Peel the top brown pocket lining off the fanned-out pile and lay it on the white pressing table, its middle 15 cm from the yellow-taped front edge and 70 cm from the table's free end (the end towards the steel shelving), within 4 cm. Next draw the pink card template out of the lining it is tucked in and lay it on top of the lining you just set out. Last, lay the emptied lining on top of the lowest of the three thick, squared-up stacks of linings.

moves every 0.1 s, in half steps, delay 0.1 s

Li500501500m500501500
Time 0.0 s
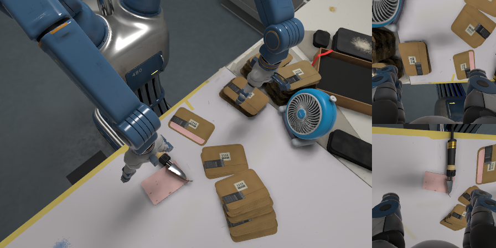C564 R484661301500600500572500569114t500428616i515570617m485570617e436565346 L567660363500600500428500431114t500572616i515429617m485429617e530571422

R514504503499504497500t500505500i500494500m500494500 L490504499500508500500t500495500i500506500m500506500
R535510503495508496500t500511500i500488500m500488500 L473512497500520500500t500488500i500512500m500512500
R551514505493510496500t500511500i500489500m500489500 L464518494500528500500t500488500i500511500m500511500
R559518507492512493500t500510499i500490499m500490499 L462520493500530500500t500490499i500511499m500511499
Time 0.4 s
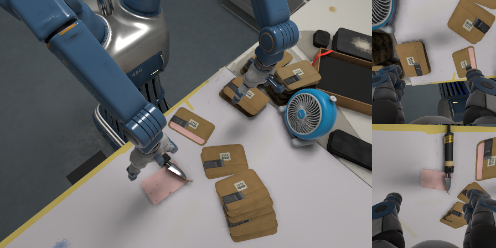C564 R489663302502600498575500566104t500435617i515562618m485562618e438566346 L563661363500600500421500438104t500564617i515438618m485438618e530571422

R563518509490512492500t500510499i500490499m500490499 L462520493500530500500t500490499i500511499m500511499
R563520507490514492500t500511500i500489500m500489500 L462520493500530500500t500489500i500511500m500511500
R565522507490514492500t500511500i500488500m500488500 L464522494500530500500t500488500i500512500m500512500
R568522506490514492500t500512500i500488500m500488500 L464522494499530502500t500488500i500512500m500512500
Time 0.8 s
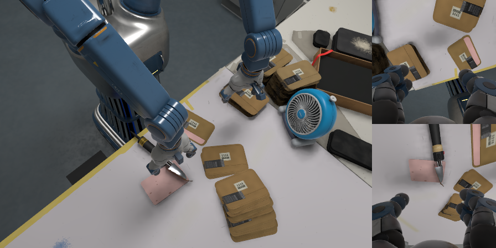C564 R503667303506599490581500558080t500447616i515550618m485550618e447569347 L555666361500600500409500459079t500552616i515450617m485450617e529571421

R570522507491514490500t500511500i500488500m500488500 L463522492499530502500t500488500i500512500m500512500
R568524506491514490500t500511500i500488500m500488500 L464522494500530500500t500488500i500512500m500512500
R566526505490514492500t500502500i500498500m500498500 L465522492500530500500t500497500i500502500m500502500
R566528504490516492500t500509498i500493498m500493498 L465522492500530500500t500491498i500508499m500508499
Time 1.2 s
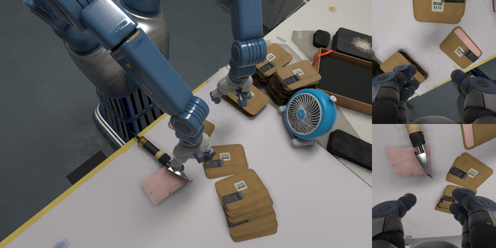C564 R518673305511598483587499549055t500460616i515538618m485538618e458574349 L547671359500600500402500481053t500539616i515463617m485463618e528572419

R566528504491516490500t500505500i500496500m500496500 L467524493500528500500t500496500i500504500m500504500
R564528503491514490500t500506499i500495499m500495499 L467524493500528500500t500493498i500506499m500506499
R561530502490512492500t500511497i500490498m500490498 L467524493500530500500t500499500i500501500m500501500
R559532501490514492500t500502500i500498500m500498500 L467526491500530500500
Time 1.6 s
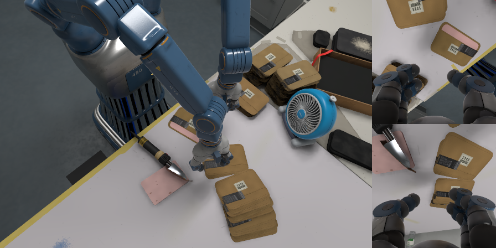C564 R533680305515596474592496539045t500466615i515533617m485533617e470583354 L540677357500600500400500504043t500533615i515468617m485468617e527573416

R553532499492512493500t500498501i500501501m500501501 L469528492499530502500
R545530498492510493500 L469530492499530502500
R535528497493508496500 L471530492500528500500
R531526496497506497500 L473530491500528500500
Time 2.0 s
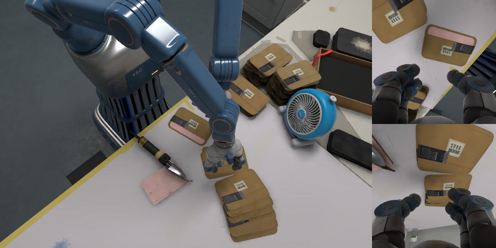C564 R544687305517593467595494531043t500466616i515532617m485532617e479593358 L533684355499600501404499527044t500534615i515467617m485467617e527577413

R525526496m500501500 L478530490500528500500
R519524494 L482530492500526500500e506524487
R515518494498500499500 L484526492500522500500
R508516496 L489522494500518500500
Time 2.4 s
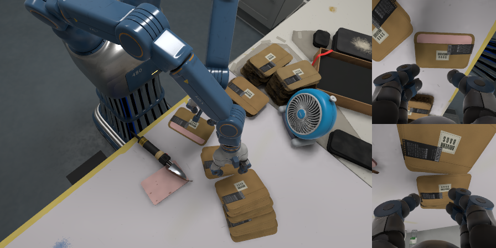C564 R549692304517593466596493529044t500466616i515532617m485533617e483603358 L528690353499600501411499546044t500534615i515467617m485467617e527582409

R503510497 L493512496498512499500
R501504498
hold
hold
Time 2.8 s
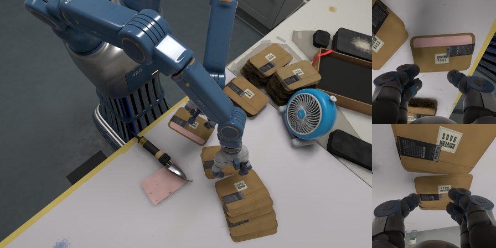C564 R550694303517592466596493529044t500466616i515532617m485533617e484606358 L527693352499600500415499552044t500534615i515467617m485467617e527584407

R500502500 L499504502
R500518494 L499522502
R498536487500502500500 L498542499
R499540483 L498550499
R499536485 L498548499
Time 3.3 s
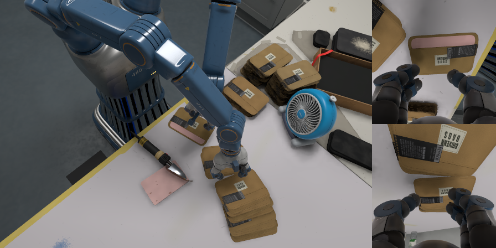C564 R550698302517592466596493528044t500466616i515532617m485533617e484611357 L527698352499600500415499552044t500534615i515467617m485467617e527587405

R499526491 L497540501
R497516495500502500500 L497532501
R499508497 L499522502500500500500
L500516500
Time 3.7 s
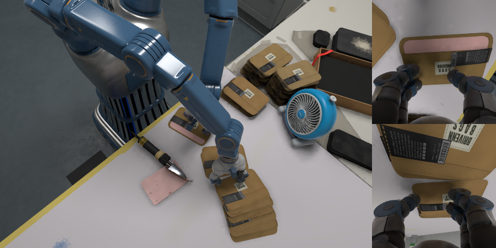C564 R550705299516592466596493527044t500466616i515532617m485533617e484618356 L527707352499600501415499552044t500534615i515467617m485467617e527593402

R500498500
L499502502
hold
hold
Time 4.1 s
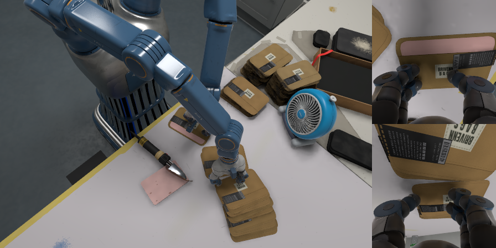C564 R550705299516592466596493527044t500466616i515532617m485533617e484619356 L527709352499600501415499552044t500534615i515467617m485467617e527595401

L500502500
L500504500
hold
hold
R505512497498500499500 L499502502t500501501
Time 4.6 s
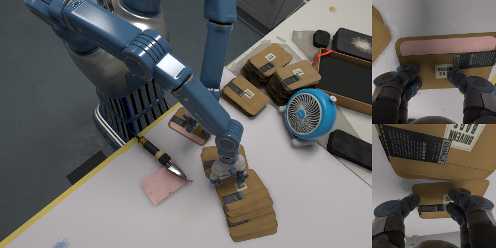C564 R550705299516592465596493527044t500466616i515532617m485533617e484619356 L527710352499600500415499552044t500534615i515467617m485467617e527596401

R508522494 L497504501
R504522495
R501514496 Li500499501m500499501
R501508498
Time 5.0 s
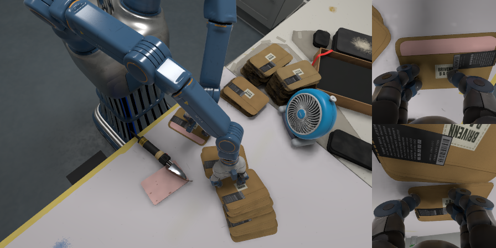C564 R551709298516592465596493527044t500466616i515532617m485533617e484625356 L527710352499600500415499552044t500534616i515467617m485467617e527595401

Ri500501500
Lt500502500
hold
Rt500503500i500498500m500497500
R497502501t500505500i500496500m500495500 Li500498500m500498500
R494502500t500505500m500495500
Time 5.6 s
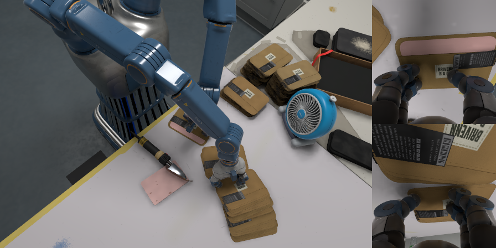C564 R551709298516592465596493527044t500466616i515532617m485533617e484626356 L527710352500600500415500552044t500534616i515468617m485468617e527595401

R492502499t500505500i500496500m500495500 Lt500502501
R492502499t500505500i501495500m500495500
R494502500t500505500m500495500 Lt500503501m500498501
R494502500500500500500t500505500i501495500m500495500
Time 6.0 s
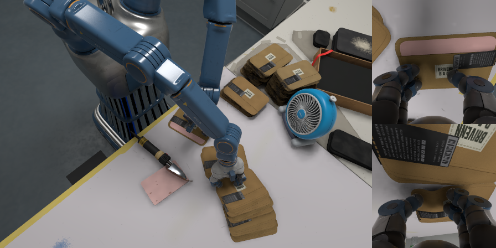C564 R550709298517592465596493527034t500472616i514529617m485527617e484624355 L527710352500600500415499552044t500534616i515467617m485467617e527595401

R492502499t500505500i501495500m500495500
R492502499t500505500i501495500m500495500
R492502497t500505500i501495500m500494500
R492504499t500506500i501495500m500494500
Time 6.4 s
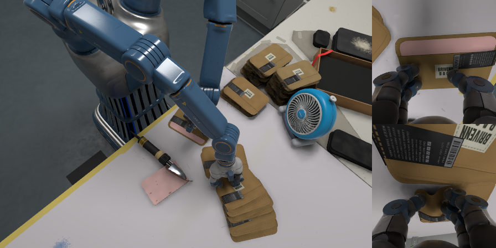C564 R549709298517592465596493527024t500477616i514525617m485522618e483622355 L527710352499600500415499552044t500534616i515467617m485467617e527595401

R492504499t500506500i501495500m500494500 Lt500504501i500499501
R492504499t500506500i501495500m500493500
R492504499t500506500i502494500m500492502
R492504499t500506499m500491501
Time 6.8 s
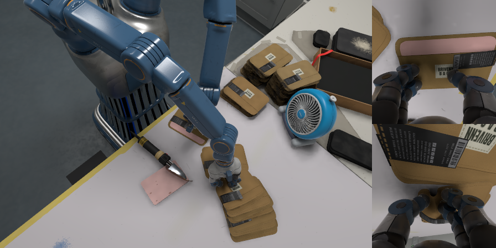C564 R548709298517592465596492527013t500483616i513521618m485517619e483620354 L527710352499600500415499552044t500534616i515467617m485467617e527595401

R490504499t500507499i502494499m500491499
R490504499t500507499i502493501m500492497
R492504499t500506499i502493502m500494497
R492504499t500505499i502494502m500495498
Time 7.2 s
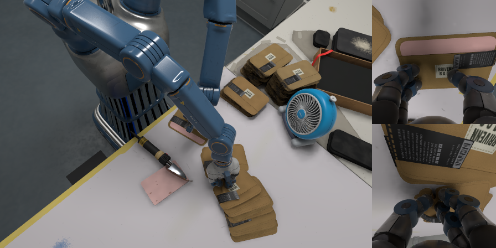C564 R546709297517592465596492527002t500488617i513516618m485510620e483618354 L527710352499600500415499552044t500534616i515467618m485467617e527595401

Rt500501499i502499498
Li500498500
hold
Rt500503498i502498498m500501500 Lt500503500
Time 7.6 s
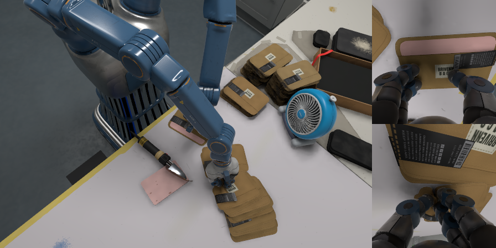C564 R546709297517592465596492527000t500489617i513514620m484509620e483617354 L527710352499600500415499552045t500535616i515467618m485467618e527595401

R495490503t500506497i502495499m501499499
R494472504t500508496i502493498m501496498 Lm500498500
R497452508t500509495i501492497m500495497
R497440509
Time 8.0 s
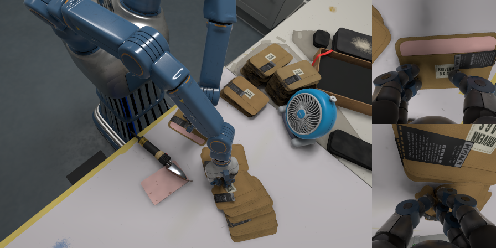C564 R545706298517592465596493527000t500490616i515513619m485509620e483614354 L527710352499600500415499552046t500536616i515467617m485467617e527595401

R497428509 L499504502t500501501
R496420511m501495498
R496418511t500507496 Lt500499500i500501500m500501500
R497422509 Lt500496499i500503500m500503500
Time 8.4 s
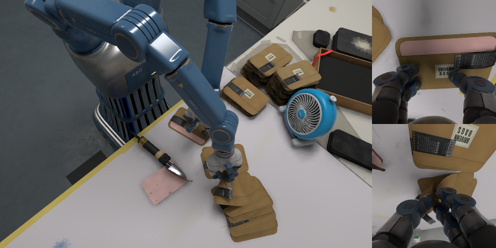C564 R544691300517592465596493527000t500491616i515513619m483509620e481600356 L527710352499600500415499552046t500536616i515467617m485466617e527595401

R497432508 Lt500495498i500504499m500505499
R497446508 Lt500496499m500504499
R499470504
R500490500 Lt500499500i500501500m500502500
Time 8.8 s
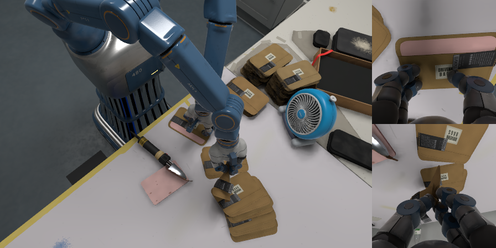C564 R543676302517592465596493527000t500491616i515513619m484508620e478589358 L527710352499600500415499552042t500533615i515469617m485468617e527596401

Lm500501500
hold
Lt500500501i500499500
hold
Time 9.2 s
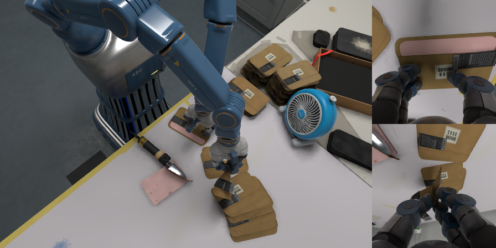C564 R543675302517592465596493527000t500491616i515513619m484508620e477588358 L527710352499600500415499552042t500533615i515470617m485468617e527596401

hold
R470488500500494500500 L494504504500508500500i500499501
R439478498499486502500 L487504508500518500500
R419472496499484502500 L483504511500522500500
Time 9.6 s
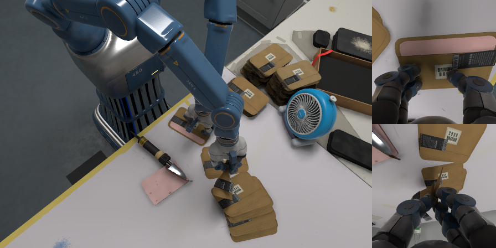C564 R541674302517592465596493529000t500491616i515513619m484508620e475586358 L526710352499600500416499554042t500533616i515469617m484468617e527595401

R412476498501482503500 L484504509500522500500
R410480499501480503500 L484504509500520500500
R404482501501478504500 L483504511502522501500i500501500
R403484501503480505500 L483504511502522501500
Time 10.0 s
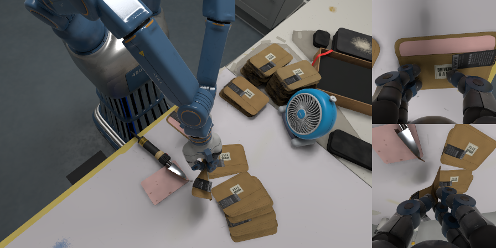C564 R522669301521592468591495542000t500491616i515513619m484508620e461572355 L523710354499600500426499567042t500533616i515469617m484468617e527594401

R403488501503480505500 L484504509500522500500
R403494501501480503500 L482504509500522500500
R401496500501480503500 L482504509500522500500
R403498499501478504500 L482504511500522500500
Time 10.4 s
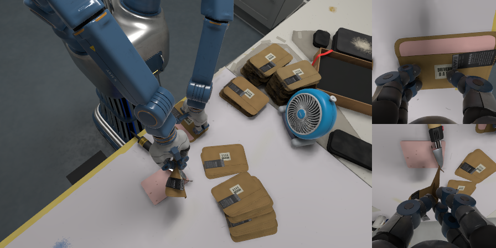C564 R500666301523593472583497556000t500491616i516512619m483508620e444563352 L520710356500600501438499578042t500533616i515469617m484468617e526593401

R403502499501480504500 L483504511500522500500
R403506499501480503500 L484504509502522501500e506504502
R402510496501480503500 L484504509502522501500
R403516493501480503500 L484504509500522500500
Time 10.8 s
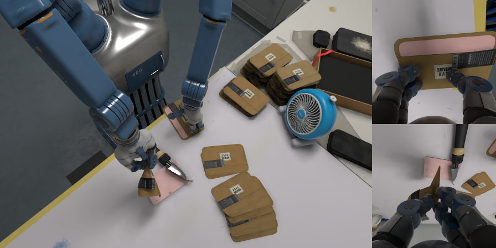C564 R479667301525594476573498569000t500492616i516512619m483508620e426559349 L517710357500600501452499587041t500532616i515469617m484468617e526593401

R406520491501478503500 L483506511500522500500
R412528487501480504500i499494498 L483506511500522500500
R419538483503480505500 L483504511502520501500
R436544476501482503500 L484506509502520501500
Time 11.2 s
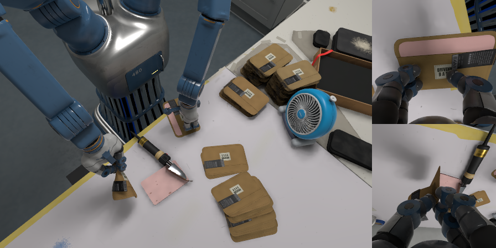C564 R458671298526595480561500579000t500492616i516511618m483508620e410561346 L514710359500600501466499594041t500532616i514469617m484469617e526592402

R451550471501486503500 L485506508500522500500
R466558469500492500500 L484504509500522500500
R476562466 L485504512500520500500
R474560457500500500500 L486506510500518500500
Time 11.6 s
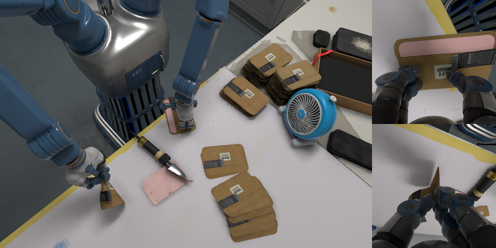C564 R447683292527595484552500585000t500492616i517510619m483508620e402570338 L511710361500600501482499598041t500532616i514469617m484469617e525591401

R469558449 L489506509502518501500
R465556446 L491504508
R465552446 L496504505500504500500
R467550449
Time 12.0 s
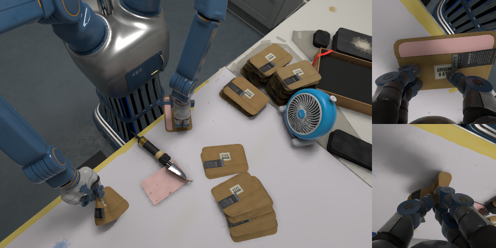C564 R440696281527595484552499585000t500492616i517510619m483508620e398584330 L509710362500600501493499600041t500532616i514469617m484469617e525591401

R468548451
R476540460
R482530473e499536489
R490516486
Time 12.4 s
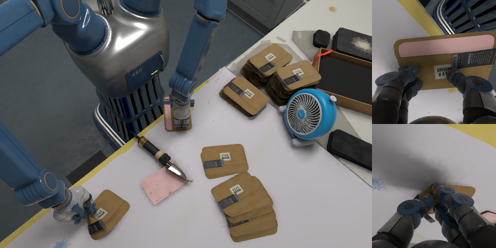C564 R434707271527595485552499585000t500492616i517510619m483508620e394598326 L509710362500600501494499600041t500532616i514469617m484469617e525591401

hold
Rt500505497i499496498
Rt500503498i499498499m501498499
hold
